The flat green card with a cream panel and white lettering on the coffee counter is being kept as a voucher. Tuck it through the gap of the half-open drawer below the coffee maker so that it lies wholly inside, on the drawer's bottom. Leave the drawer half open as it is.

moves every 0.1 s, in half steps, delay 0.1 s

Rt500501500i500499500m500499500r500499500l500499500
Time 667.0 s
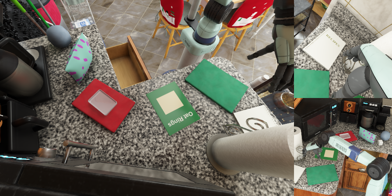C566 R591581306500600500539500408096t515488623i521606624m504606625r487607622l472604602e589528425

R493504494500504498500t500512501i500488501m500488500r500488500l500491505
R485512486499512496500t500511501i500487501l500492504
R471524475497524493500t500515501i500486501m500488500r500489500
R459534466496534491500t500512500i500489500m500488500r500489500l501490504
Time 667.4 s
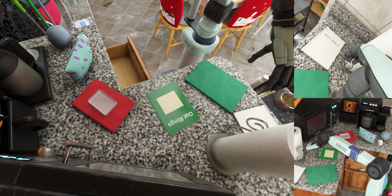C566 R589582305501600500536499407081t515498624i521594625m504596625r487596622l472596607e588528425

R448540457494540488500t500506500i500498500m500499500r500493500l500495502
R445542454493544486500t501518500i500491500m500495500r500493500l500494501
R443542454493546486500t500505500i500498500m500499500
R445544454495546487500t501517499i500490500m500493500r500497500
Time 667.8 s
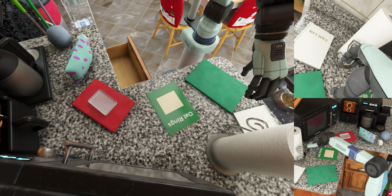C566 R582588298508600496514495401059t515513625i521585626m504589625r488587622l473587609e586529422

R445544452495544487500t499494500i500501500m500496500
R445544452494544488500
R445544452493544488500
R445544452493546488500
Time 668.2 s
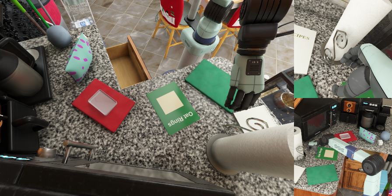C566 R573595290514599491488492401057t515512625i521583626m504585625r488585622l473587609e584531416

R443548452493546486500
R441548452495546487500
R440554449495544487500
R438556447494544488500
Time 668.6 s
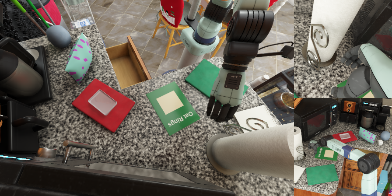C566 R562604281519597483460491409060t514509625i521584626m504584625r488585622l473587609e584534407

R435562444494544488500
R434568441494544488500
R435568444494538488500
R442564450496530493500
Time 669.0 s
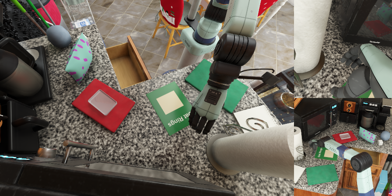C566 R553613273520595476440492420060t514509625i521584626m504584625r488585622l473587609e584538398

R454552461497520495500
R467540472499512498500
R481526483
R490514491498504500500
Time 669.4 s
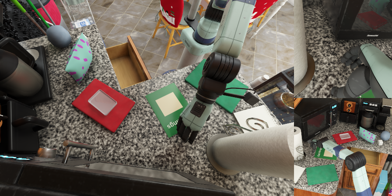C566 R546621266520594472431493427060t514509625i521584626m504584625r488585622l473587609e583544388

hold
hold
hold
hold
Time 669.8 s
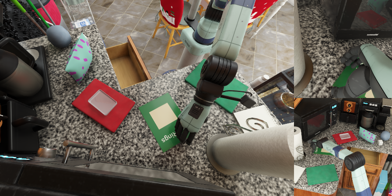C566 R545622265520594471431493428060t514509625i521584626m504584625r488585622l473587609e583545387

hold
R496486489499498498500
R491476475493498496500
R482476455485496492500
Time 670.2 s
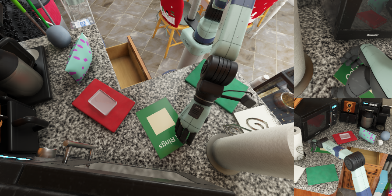C566 R545621265520593471431493428060t514509625i521584626m504584625r488585622l473587609e582545387

R479488442479496491500
R476506435481496492500
R479516440487498493500
R482520453
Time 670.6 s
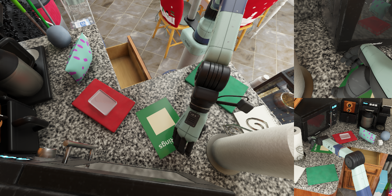C566 R541620254526589462432489427060t514509625i521584626m504584625r488585622l473587609e575552382

R489518467497500497500
R494512480
hold
hold
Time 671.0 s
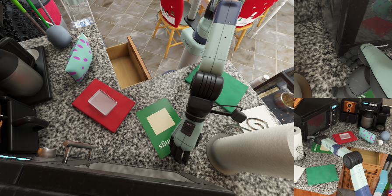C566 R540622250527588461432489428060t514509625i521584626m504584625r488585622l473587609e573556379

R500500500
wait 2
R500502500
R500508500
R500512500
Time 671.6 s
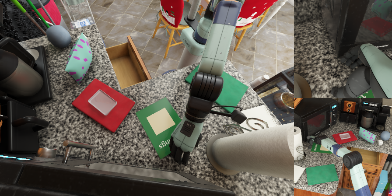C566 R540622250527588461432489428060t514509625i521584626m504584625r488585622l473587609e573556379

R500516500
R500514500
R500514500
R500514500
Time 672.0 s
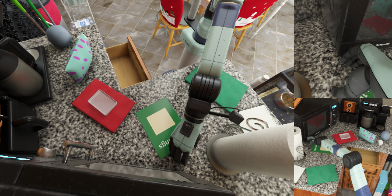C566 R540625250527588461432489428060t514509625i521584626m504584625r488585622l473587609e572557378

R500516500
R500516500
R500516500
R500500500
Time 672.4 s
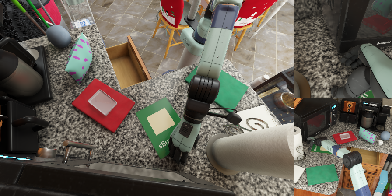C566 R540626250527588461432489428060t515509625i521584626m504584625r488585622l473587609e572557378

hold
hold
hold
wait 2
R494500515t500500499
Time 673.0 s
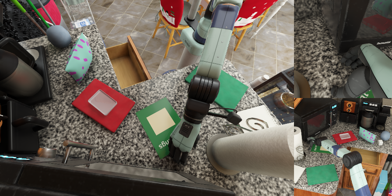C566 R540626250527588461432489428060t515509625i521584626m504584625r488585622l473587609e572557378

R486502532
R474502558
R467502572
R464500584t500500501
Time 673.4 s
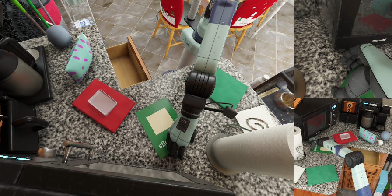C566 R536626257526588461432488428060t515509624i521584626m504584625r488585622l473587609e570553384

R463500588
R463500590
R463502590
R461502589
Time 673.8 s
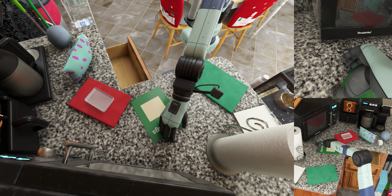C566 R530626271526588461432488428059t516510625i521584626m504584625r488585622l473587609e565547395

R461500588r499500500
R461502589
R464502586t498499499
R469502573
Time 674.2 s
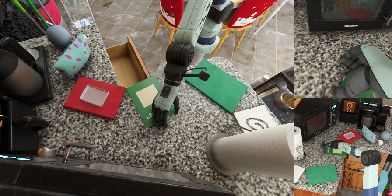C566 R525626284526588461432488428059t517510625i521584626m504584625r488585622l473587609e561545404

R478502552t498499499
R487502530
hold
hold
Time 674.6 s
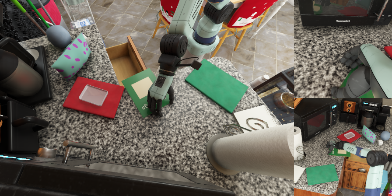C566 R521626292526588461432488428060t515509624i521584626m504584625r487585622l473587609e558543413

Rt500500501
hold
hold
R500486500502506492500t500512500i500489500m500488500r500488500l500487500
R498472500501512486500t500511500
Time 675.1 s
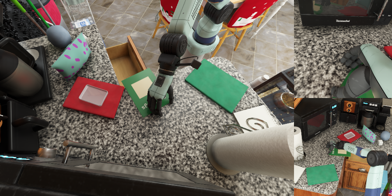C566 R521626293527588461432489428056t515511625i521582626m504582626r487584622l472584609e558543413

R492460506504520474500t500511500i500489500m500488500r500488500l500488500
R484456515503524468500t500509500i500493500r500495500
R475462529505528462500t500503500i500494500m500495500r500495500l500496500
R465472543505530460500t500504500m500496500r500495500
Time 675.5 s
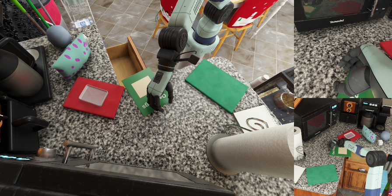C566 R520620294534585459424500435033t515523625i521571626m504571626r487572622l472572609e561541413

R459484552505530460500t500507498i500494499m500497499
R456488558505530460500t502520494i500489497m500494498e492496525
R455494559507528461500t500501500i500500499m500499500
R455496563507528461500
